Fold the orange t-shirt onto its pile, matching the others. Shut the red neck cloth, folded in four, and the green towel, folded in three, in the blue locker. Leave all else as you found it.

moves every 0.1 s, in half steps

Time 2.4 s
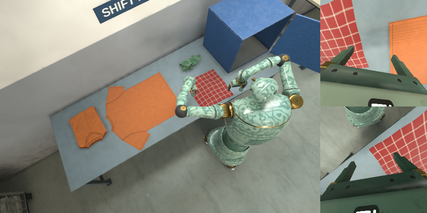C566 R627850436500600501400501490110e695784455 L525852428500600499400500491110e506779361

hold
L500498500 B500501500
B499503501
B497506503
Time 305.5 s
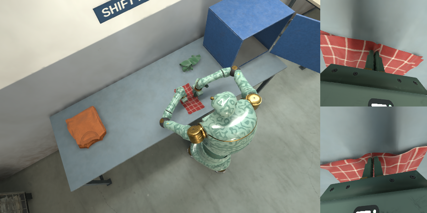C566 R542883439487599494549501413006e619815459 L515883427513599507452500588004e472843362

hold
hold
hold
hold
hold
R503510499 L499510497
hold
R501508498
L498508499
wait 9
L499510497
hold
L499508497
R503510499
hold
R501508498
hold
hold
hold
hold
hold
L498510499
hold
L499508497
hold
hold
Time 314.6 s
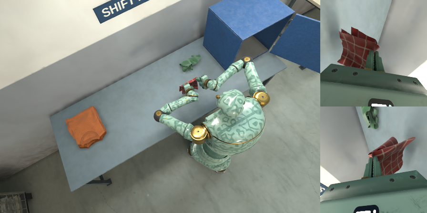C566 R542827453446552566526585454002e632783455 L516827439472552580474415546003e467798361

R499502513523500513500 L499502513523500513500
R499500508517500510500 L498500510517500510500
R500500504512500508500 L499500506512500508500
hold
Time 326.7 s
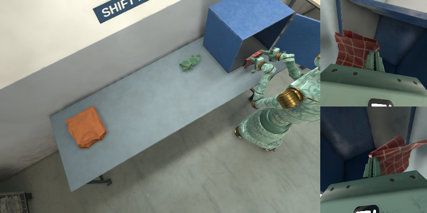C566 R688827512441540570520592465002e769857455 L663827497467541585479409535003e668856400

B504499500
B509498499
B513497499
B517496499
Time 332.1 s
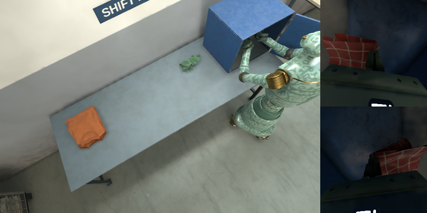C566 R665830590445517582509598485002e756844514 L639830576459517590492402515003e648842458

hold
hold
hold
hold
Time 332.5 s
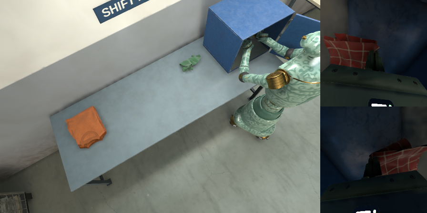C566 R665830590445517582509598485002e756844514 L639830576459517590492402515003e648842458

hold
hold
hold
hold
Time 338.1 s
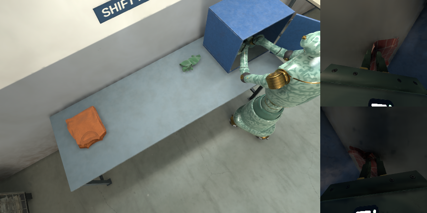C566 R672874578458575552536566434017e754846510 L646873564479574563464434566016e652843458

R506494492 L506502487
R507494490 L509502484497500501503
R507494484 L512500479
R513490477500500500504 L513496475498500499503
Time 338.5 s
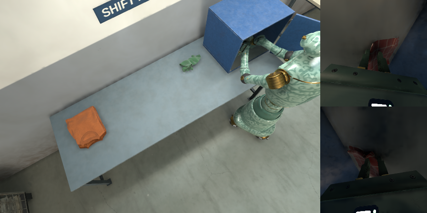C566 R673874576458575552536566434022e756848509 L647873562478574563464434566023e652845456

R515488472 L515492472
R516484470 L516486470500500500500
R516474470504500502500 L514474469504500502500
R516462470507500503500 L512462468505500502500
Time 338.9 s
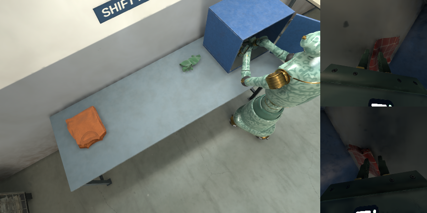C566 R676870571458575552536566434026e759851504 L650871556478574564464433565026e653849451

R518448469508500506500 L514450465507500503500
R519440467508500506503 L514440465508500506503
R522436466509500504500 L515436463508500506500
R520436465509500504500 L513436462510500507500
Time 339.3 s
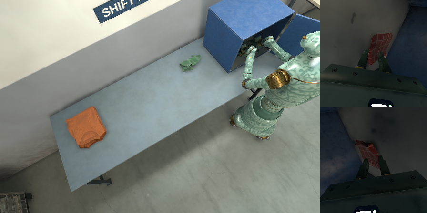C566 R681857563455569557533572439029e761854500 L653858548476569568467428561029e655852446

R519438467511500505500 L512436464511500505500
R518442469511500505500 L513442466511500505500
R513454475509500504500 L512454474506500505500
R510468483505500502500 L508468482505500504500
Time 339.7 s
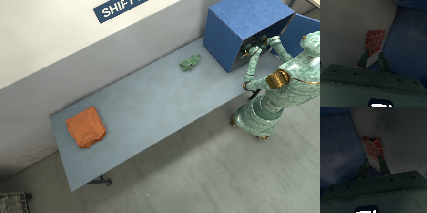C566 R685845557452563562530578445029e762855496 L656846541474563573470423556029e658854443

L502484490
R501496498
L500498500
hold
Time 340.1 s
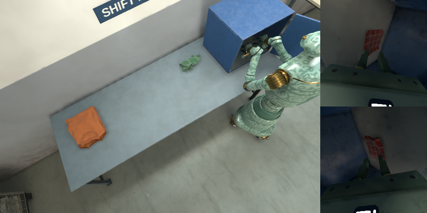C566 R686844556452562562530578445029e762855495 L656844539473562574470422555029e658854442

B499500500
B492502500
R501498498 B478505501
B463507502
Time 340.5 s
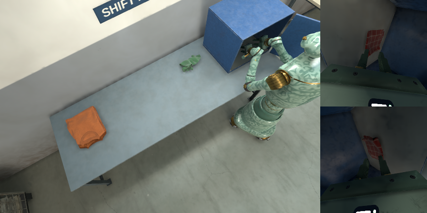C566 R686844553452562562530578445029e763855491 L657844536473562573470422555029e659854438

B452509502
B448511502
B449511502
B455509502
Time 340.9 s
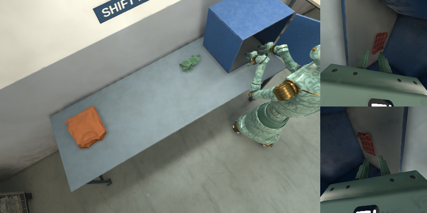C566 R692844533452562562530578445029e769855471 L662843516473562574470422554029e666854417

B465507502
B480504501
B494503500
B500507500
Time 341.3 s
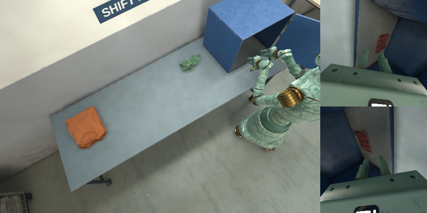C566 R695843521452562562530578446029e771855461 L665843504472562574470422554029e668854408

B501514500
B500522500
B500530500
B500536500
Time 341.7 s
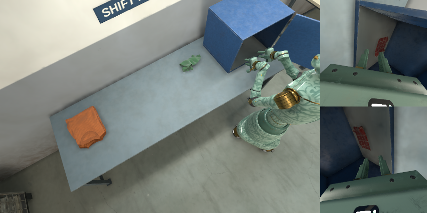C566 R687844517451562562530578445029e763855457 L658843500472562574470422554029e661854403

B500541500
B500547499
B501551499
B501555500
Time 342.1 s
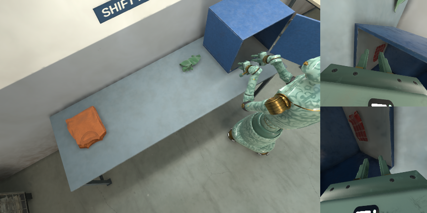C566 R670844507452562562530578445029e747855448 L641844491472562574470422554029e644854394

B500559500
B500561499
B500561499
B500561500
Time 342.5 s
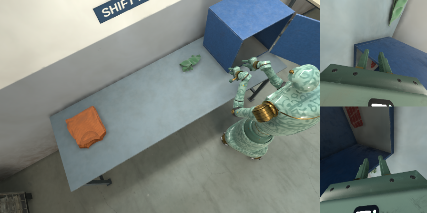C566 R648844495452562562530578445029e724855435 L618844478473562574470422554029e621854382

B500561500
B500558500
B500556499
B500552500
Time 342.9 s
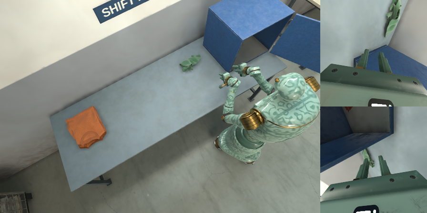C566 R628844484452562562530578445029e702855423 L599844467473562574470422554029e599854369

B500547500
B500542500
B500536500
B500529500
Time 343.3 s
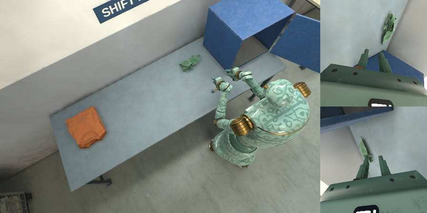C566 R610844474452562562530578445029e686855414 L580844457473562574470422554029e583854361

B500522499
B500515500
B500508500
B501503500
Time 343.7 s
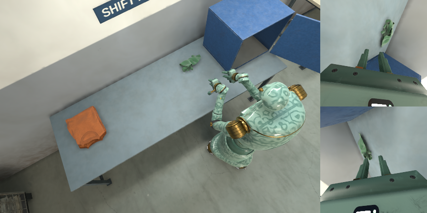C566 R604844470452562562530578445029e680855410 L574844454473562574470422554029e577854357

B505503500
B510505500
B515508500
B519511500
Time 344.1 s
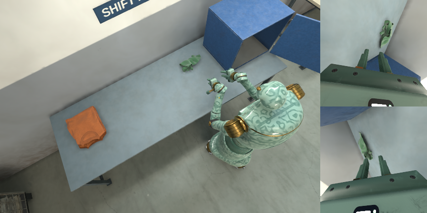C566 R600844473452562562530578445029e676855413 L571844456473562574470422554029e573854360

B522513500
B525514500
B527515500
B528516500
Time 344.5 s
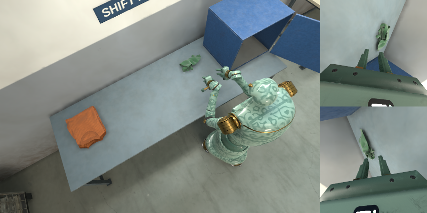C566 R590844479452562562530578445029e666855419 L560844463473562574470422555029e563854366

B528516500
B527515500
B525515500
B523513500
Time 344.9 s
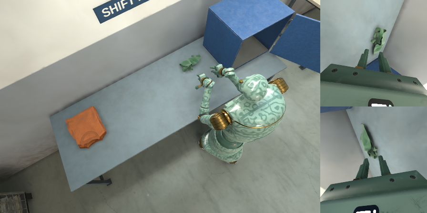C566 R578844486452562562530578445029e655855426 L549844470473562574470422555029e552854373

B520511500
B516509500
B511507500
B506504500
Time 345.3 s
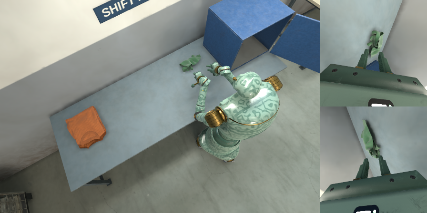C566 R571844490452562562530578445029e648855430 L542844474473562574470422555029e545854377

hold
hold
hold
hold
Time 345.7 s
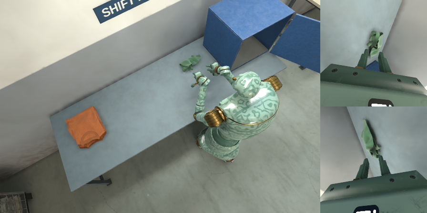C566 R571844490452562562530578445029e647855430 L541844474473562574470422555029e544854377

R498500504498502504500
R499498508495506506500
R496498514491510509500
R494500519490514513500
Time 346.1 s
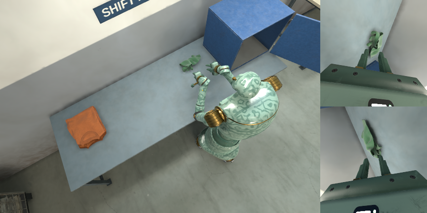C566 R570844492452562562525577441029e646855430 L541844474473562574470422555029e544854377

R496500524489518515500
R495500526486518516500
R494498528485518518500
R494498528485518518503
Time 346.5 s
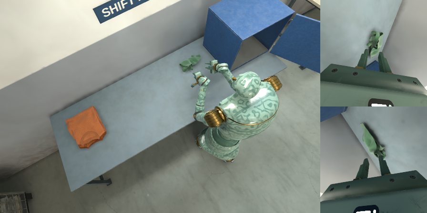C566 R569844498453563562508573432029e641854430 L541844474473562574470422555029e544854377

R496500529487520518500
R498500530487520518500
R497498531485518518500
R497500531485518518500
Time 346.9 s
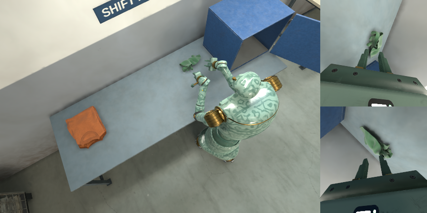C566 R568844504453563562488565425032e637852430 L541844474473562574470422555029e544854377

R495500531487518518500
R497500531487520518500
R496500533485520518500
R496500533485518518500
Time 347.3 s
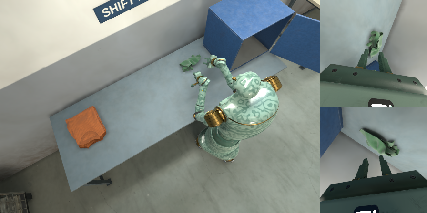C566 R567845511454564562469554421032e632849432 L541844474473562574470422555029e544854377

R498500534487518518500e493488521
R499500532486518516500e503488528
R498500534485518518500e499486526
R499502537487518518503
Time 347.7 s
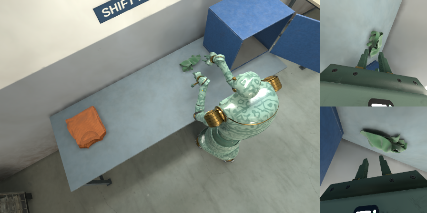C566 R566845519454564561452540422032e631846437 L541844474473562574470422554029e544854377

R499506537487520518500
R499504537485520518500
R501506538485518518500
R500506539487518518500
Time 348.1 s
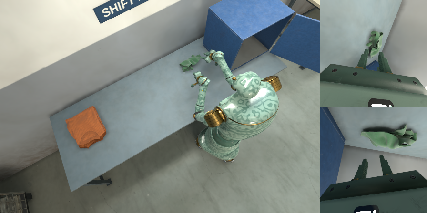C566 R565846526454565561439527426035e628843440 L541844474473562574470422555029e544854377

R502508540488518517500
R502508540486518516500
R503508543485518518500
R502508540485518518500
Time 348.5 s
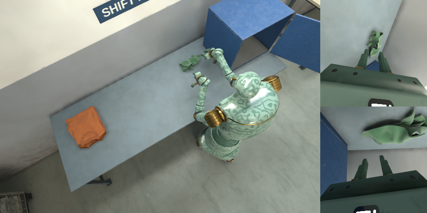C566 R565848536454565560425508434035e626838445 L541844474473562574470422555029e544854377

R502508538488518517500
R503508537489516515500
R503506528492512512500
R503504519495508506500
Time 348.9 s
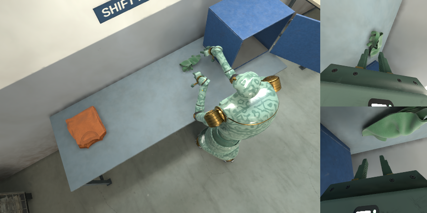C566 R566850543454566560419496442035e625834450 L541844474473562574470422555029e544854377

R502500510497504503500
R501498503499502502500
hold
hold
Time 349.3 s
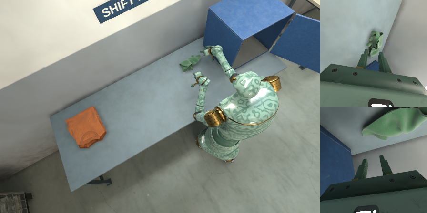C566 R566851545454566560417493445035e625833451 L541844474473562574470422555029e544854377

hold
L500498500e456490504
Le415474508
L500498500e399460509
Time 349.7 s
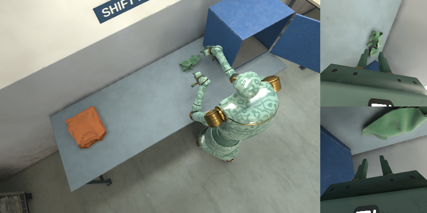C566 R566851545454566560417493445035e625833451 L541844474472562574470422554029e536851378

Le402448513
L501498498e406440514
Le410432519
Le418426520
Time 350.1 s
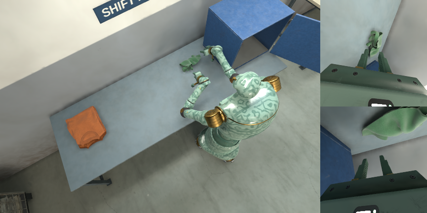C566 R566851545454566560417493445035e625833451 L542844474472561574470421554029e516839381

Le428420522
L500498500e438416525
Le459438517
L499498497
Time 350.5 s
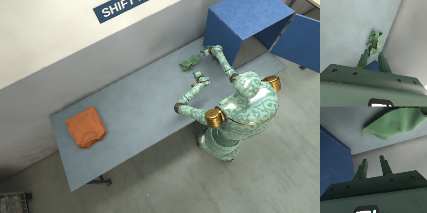C566 R566851545454566560417493445035e625833451 L541844474472562574470421554029e504824385

hold
hold
L500500500
R500502500 L500502500
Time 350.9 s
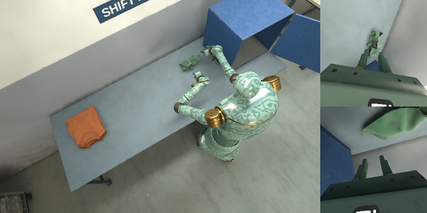C566 R566851545454566560417493445035e625833451 L541844474473562574470422555029e503823385

R500514500e499514502 L500514500e512534497
R500532500e496536500 L500530500e523574493
R502548501498500499500e494552499 L500546500e527598493
R500550500e494556499 L499550502e529598493
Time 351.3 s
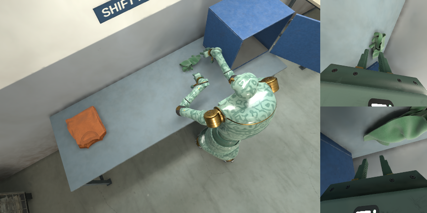C566 R566859545454566559417493445035e624840451 L541851474473562573470422555029e507836384

R501544498e494556499 L501548498e534596493
R501532498e490552498 L501536498e535590496
R501516498502500501500e490536498 L501518498e538572498
R498500499 L501504498e532542497
